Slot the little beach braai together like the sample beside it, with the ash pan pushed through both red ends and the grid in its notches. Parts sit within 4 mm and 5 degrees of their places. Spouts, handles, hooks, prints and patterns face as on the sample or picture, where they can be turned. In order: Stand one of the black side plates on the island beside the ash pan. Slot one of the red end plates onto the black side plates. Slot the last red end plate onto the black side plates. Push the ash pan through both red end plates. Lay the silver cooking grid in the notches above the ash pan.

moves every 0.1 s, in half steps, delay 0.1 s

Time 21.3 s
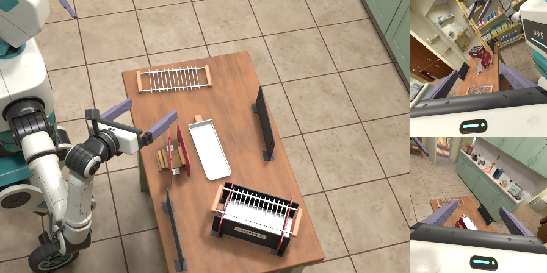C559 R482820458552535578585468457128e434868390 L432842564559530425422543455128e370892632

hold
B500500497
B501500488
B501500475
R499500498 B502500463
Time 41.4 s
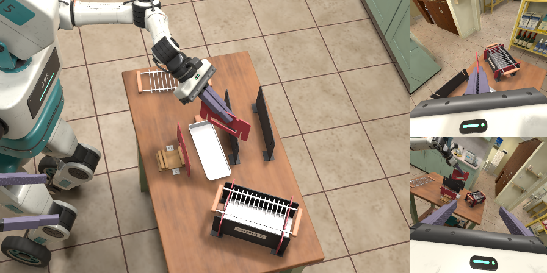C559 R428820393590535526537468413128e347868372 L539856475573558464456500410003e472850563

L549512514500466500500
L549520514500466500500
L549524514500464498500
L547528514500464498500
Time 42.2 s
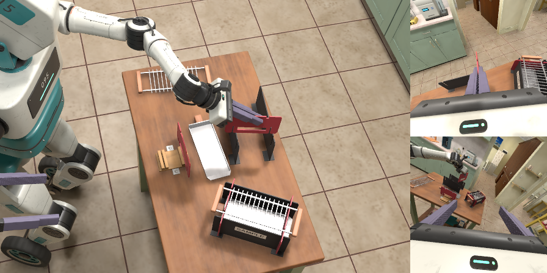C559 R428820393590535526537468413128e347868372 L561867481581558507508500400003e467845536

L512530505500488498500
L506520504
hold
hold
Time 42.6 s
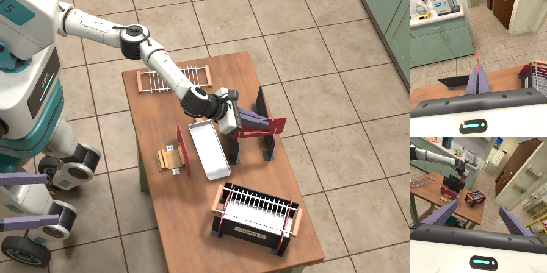C559 R428820393590535526537468413128e347868372 L564872482581558513516500401003e466846533

L498498498
L498500498
L498514498
L498528498500502500500
L500536500
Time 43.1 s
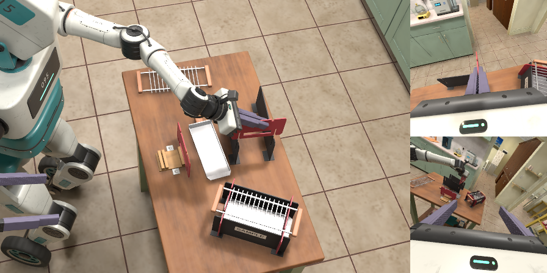C559 R428820393590535526537468413128e347868372 L564874482580558513516500401003e466848534

L500536502
L500536500e502506506
L500534500
L498532500
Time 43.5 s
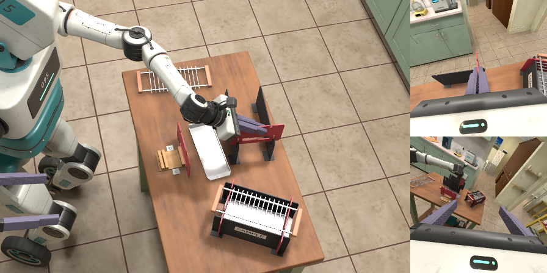C559 R428820393590535526537468413128e347868372 L564883482581558512515500401003e467851535

L498536500
L500536500
L500536500
L500534500
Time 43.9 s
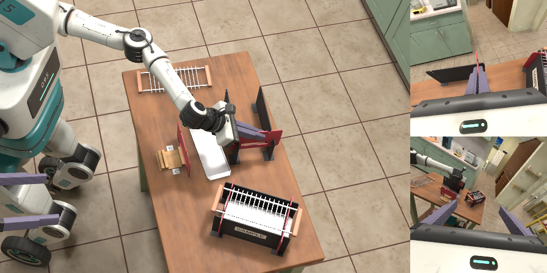C559 R428820393590535526537468413128e347868372 L564891482581558512515500401003e467855536

L498534500
L498528500
L500524500
L500514500
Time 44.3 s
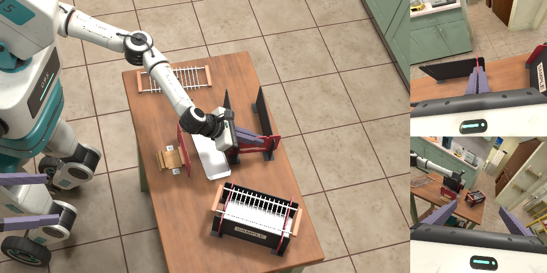C559 R428820393590535526537468413128e347868372 L564898482581558512515500401003e467858536

hold
L498500500500500502500
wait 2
L500502500500500502519
hold
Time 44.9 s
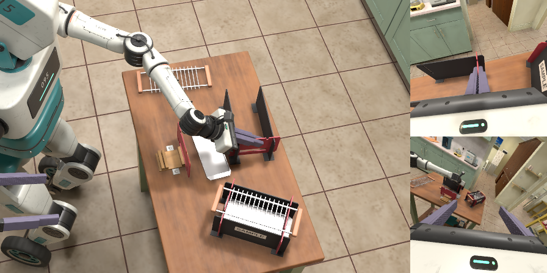C559 R428820393590535526537468413128e347868372 L564899482581558512515500401003e467858536

hold
hold
hold
hold
L498494500
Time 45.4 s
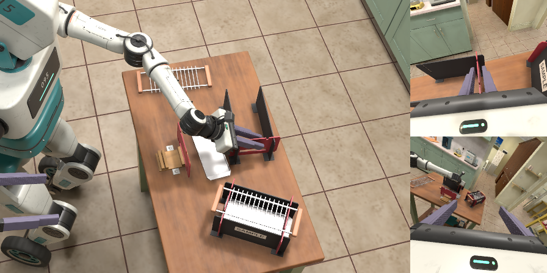C559 R428820393590535526537468413128e347868372 L564899482580558513515500401022e467858536

L496472498
L490448499500500500503
L482442499500508500500
L474450498500516500500
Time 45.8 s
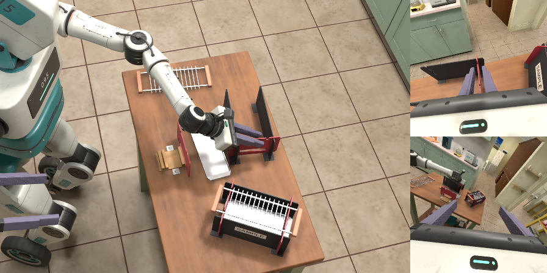C559 R428820393590535526537468413128e347868372 L562892481580558512514500401022e469854539

L466470499500524500500
L458488497500532500500
L454498498500536500500
L454500498500538500500
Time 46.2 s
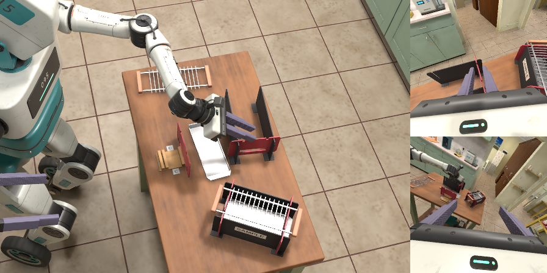C559 R428820393590535526537468413128e347868372 L555886481582558498497500400025e472852552

L454500498500536500500
L452500498498536502500
L452500496498536502500
L452498498500536500500
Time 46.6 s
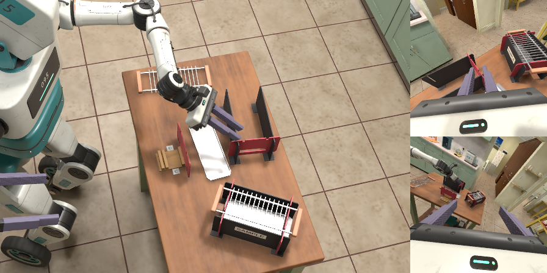C559 R428820393590535526537468413128e347868372 L543885481577558473467500406025e472854573

L452498498500538500500
L450498498500538502500
L450498500500536502500e486496555
Re500498500 L450498500500536500500e484494551
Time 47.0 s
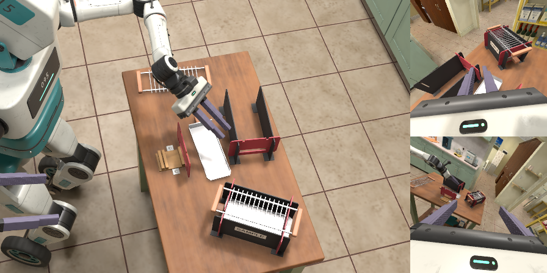C559 R428820393590535526537468413128e347868372 L532885480566558452442500419025e469855586

L448498498500536500500
L448498500500536500500
L448496500500536500500
L448498502500536502500
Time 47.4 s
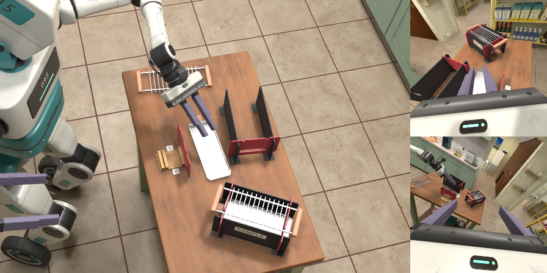C559 R428820393590535526537468413128e347868372 L521884480551557436422500438025e465855596

L448498502500538502500
L448498500500538500500
L450500500500534500500
L454504500500530500500
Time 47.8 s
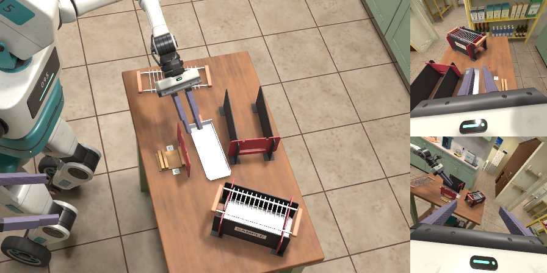C559 R428820393590535526537468413128e347868372 L509883481532557424408500461025e462856602

L471518494500522500500
L489528489500512500500
L497522490
L500508496
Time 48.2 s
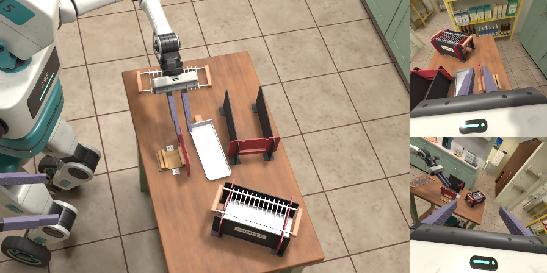C559 R428820393590535526537468413128e347868372 L504888479521557421403500474025e462859602

hold
hold
L503520492e504500494
L505540484
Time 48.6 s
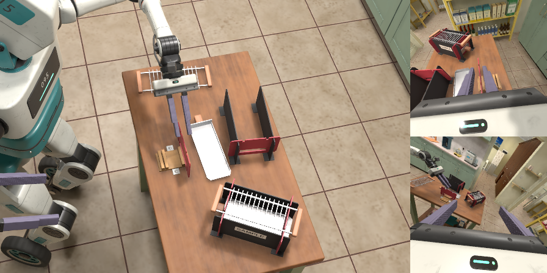C559 R428820393590535526537468413128e347868372 L504890478521557421403500474025e462859601

L506548479
L506546479
L505540482
L503532486
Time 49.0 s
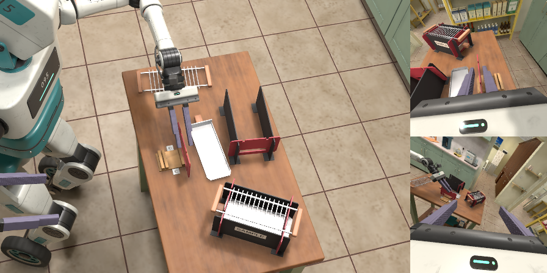C559 R428820393590535526537468413128e347868372 L505899474521557421403500474025e464863597

L501518492
hold
hold
L500498502500500500475
hold
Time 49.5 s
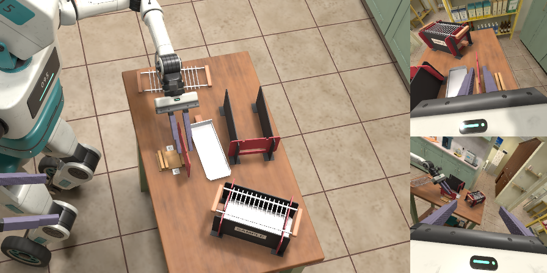C559 R428820393590535526537468413128e347868372 L506902473521557421403500474025e464864596

hold
hold
hold
hold
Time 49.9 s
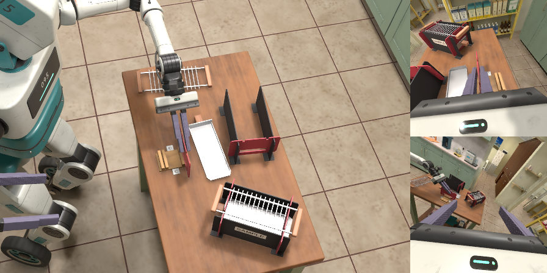C559 R428820393590535526537468413128e347868372 L506902473521557421403500474002e464864597

hold
hold
L502474500500498500500
L504446502500496500500
L517428513500488498500
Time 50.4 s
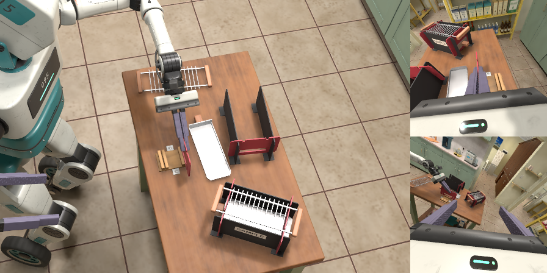C559 R428820393590535526537468413128e347868372 L506899473521558421404499473003e464863597

L530430526500478498500
L539432535498472500500
L543434541498468500500e493460513
L545436541500466500500
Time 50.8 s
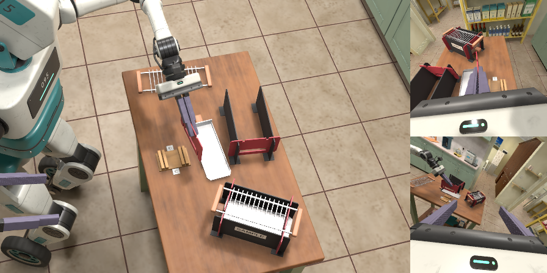C559 R428820393590535526537468413128e347868372 L514882480537558427411499454003e463854599

L545442541500464500500
L545452543500464500500
L544464545500464498500
L543476543500466498500
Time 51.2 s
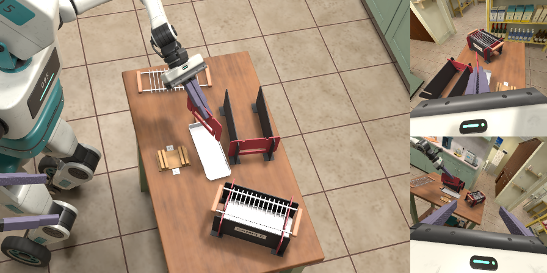C559 R428820393590535526537468413128e347868372 L523872488554558438425500434003e463849600

L543488543500466500500
L544494545500464500500
L542496545500464500500
L541496543500466500500
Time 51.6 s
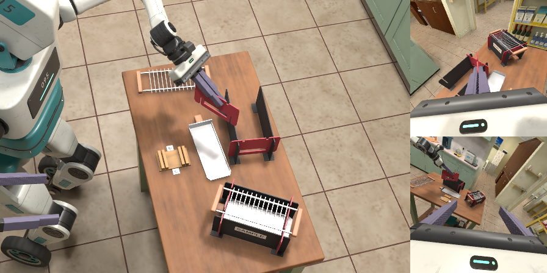C559 R428820393590535526537468413128e347868372 L533870498568558455445500416003e463846599

L542496545500466500500e505490488
L540496547500466500500e505486486
L538496545500466498500
L540498545500464500500
